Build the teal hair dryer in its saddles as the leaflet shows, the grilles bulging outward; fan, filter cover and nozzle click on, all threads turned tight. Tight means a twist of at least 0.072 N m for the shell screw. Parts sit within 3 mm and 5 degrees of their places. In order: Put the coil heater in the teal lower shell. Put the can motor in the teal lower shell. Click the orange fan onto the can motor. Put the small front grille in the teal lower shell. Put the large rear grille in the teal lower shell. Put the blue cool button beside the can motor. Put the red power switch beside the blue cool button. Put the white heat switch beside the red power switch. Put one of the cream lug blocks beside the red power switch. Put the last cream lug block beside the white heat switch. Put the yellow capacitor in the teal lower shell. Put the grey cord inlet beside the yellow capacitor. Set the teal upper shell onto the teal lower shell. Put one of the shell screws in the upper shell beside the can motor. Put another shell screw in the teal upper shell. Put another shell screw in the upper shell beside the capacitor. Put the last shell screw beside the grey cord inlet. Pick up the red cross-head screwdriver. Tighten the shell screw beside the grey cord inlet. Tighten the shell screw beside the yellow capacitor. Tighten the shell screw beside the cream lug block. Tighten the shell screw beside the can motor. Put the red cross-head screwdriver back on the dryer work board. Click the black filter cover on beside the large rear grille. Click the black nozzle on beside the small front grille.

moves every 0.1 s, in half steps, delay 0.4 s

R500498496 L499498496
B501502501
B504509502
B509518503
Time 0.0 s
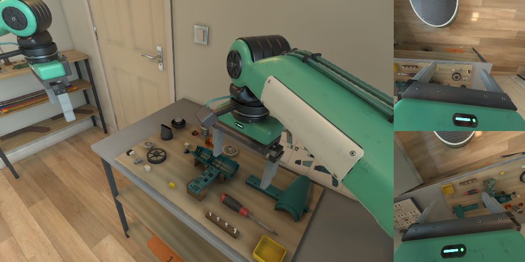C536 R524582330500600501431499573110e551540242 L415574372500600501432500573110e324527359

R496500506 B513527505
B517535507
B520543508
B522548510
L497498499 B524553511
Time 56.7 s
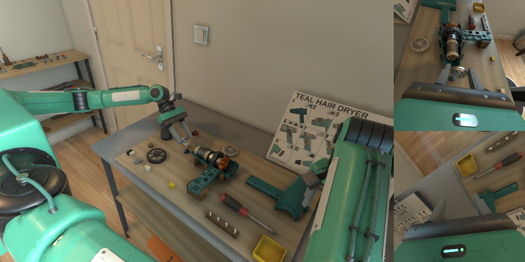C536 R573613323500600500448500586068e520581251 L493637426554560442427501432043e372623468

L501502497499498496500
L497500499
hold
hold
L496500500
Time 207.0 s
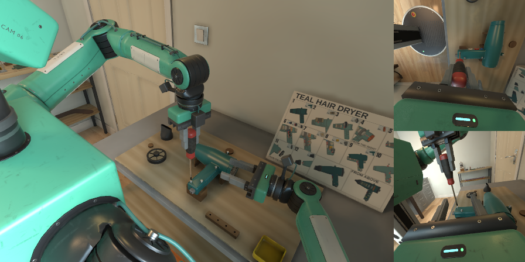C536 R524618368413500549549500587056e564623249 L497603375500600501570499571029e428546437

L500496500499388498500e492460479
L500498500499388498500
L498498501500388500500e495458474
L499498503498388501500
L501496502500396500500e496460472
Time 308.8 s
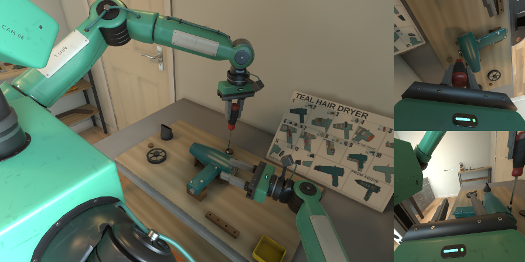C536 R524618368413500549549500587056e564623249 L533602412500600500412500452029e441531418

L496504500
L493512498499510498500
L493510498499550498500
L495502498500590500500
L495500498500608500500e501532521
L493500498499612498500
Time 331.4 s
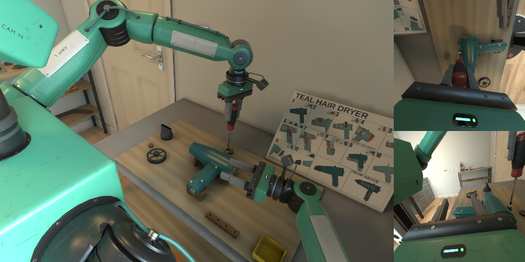C536 R524618368413500549549500587056e564623249 L532603413500600500417500444029e441531419

L493502498499594498500
L493502498500598500500e499530520
L494502500500600500500
L494502500498600501500e500528517
L492502501498598501500
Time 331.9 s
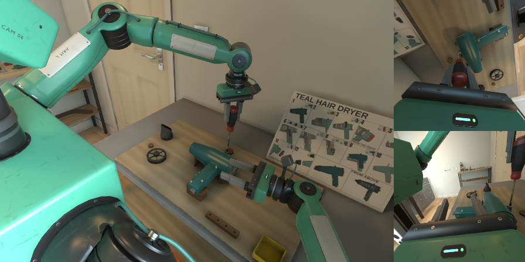C536 R524618368413500549549500587056e564623249 L532605412500600500402500483029e440534421

L492502501500594500500
L494502500500576500500e504522509
L494502500498558501500
L496502500499550503500
L496502500499548503500
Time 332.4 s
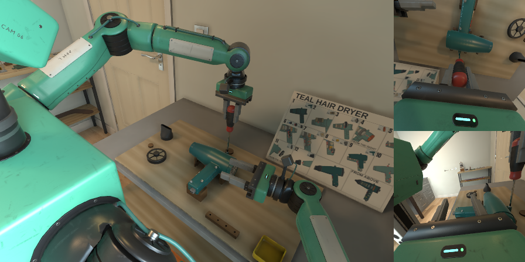C536 R524618368413500549549500587056e564623249 L531605412501600500428500569029e439540426

L494502500498546501500e505512502
L494502500498546501500
L494502500501548502500
L496502500499548503500
L494502502499546503500
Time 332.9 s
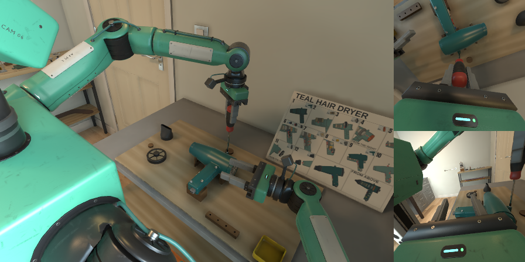C536 R524618368413500549549500587056e564623249 L531605413501600500473500596029e439544429

L494502500499546503500e506512500
L494502500501548502500
L494502500501546502500
L494502500499534503500
L497498499500486500500
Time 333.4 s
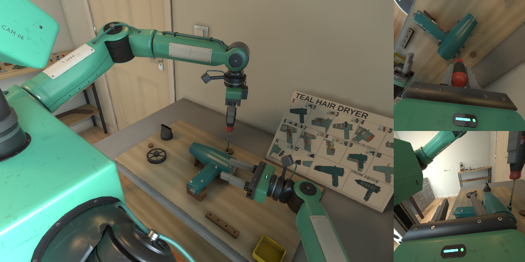C536 R524618368413500549549500587056e564623249 L531605413501600500522500598029e439547430

hold
hold
hold
hold
L496494500
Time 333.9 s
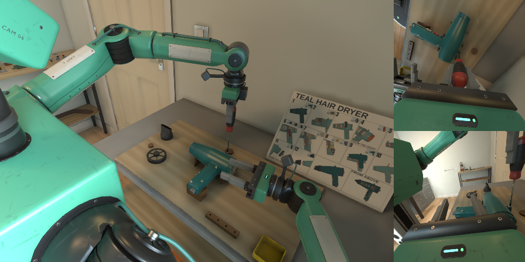C536 R524618368413500549549500587056e564623249 L531605413501600500533499594029e439548431

L496490500
L497488499
L497488499500498500500
L496482495500496500500e502488493
L493476488500490500500
L488470473500478500500
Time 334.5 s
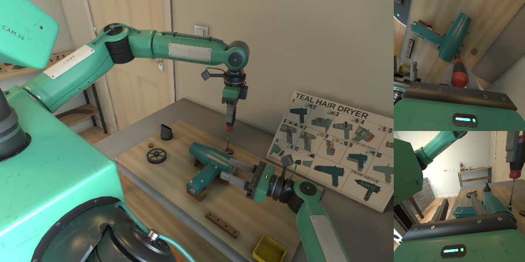C536 R524618368413500549549500587056e564623249 L531603413501600500532499595029e439548431

L481464456500464500500
L477464438501448502500e497462480
L474470424501434502500e499456475
L470486415501426502500e500458472
L469500411499424503500e502462471
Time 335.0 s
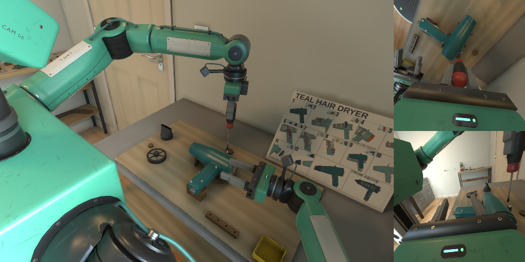C536 R524618368413500549549500587056e564623249 L530598409501600500520499598029e438544429

L468514416499426503500e507470472
L472526419499428503500e510476471
L480536429498438501500e517484472
L489542442500452500500
L503540456500470500500
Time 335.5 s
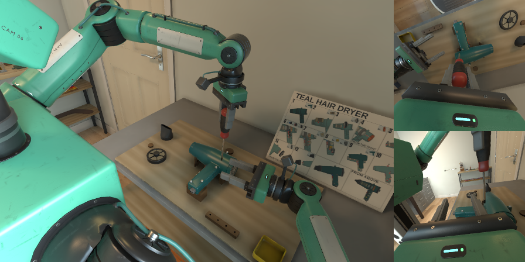C536 R524618368413500549549500587056e564623249 L522595387499600501456498590029e437532423

L516536468500484500500
L523528476500492500500
L523520483
L517510487
L510504492
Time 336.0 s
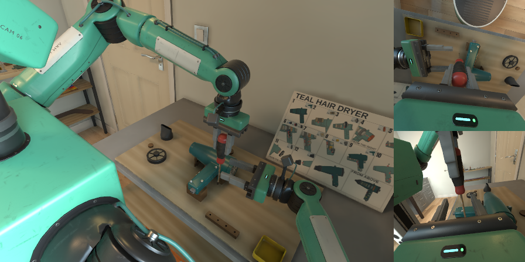C536 R524618368413500549549500587056e564623249 L520606370498600501421498561029e442528415

hold
hold
hold
hold
hold
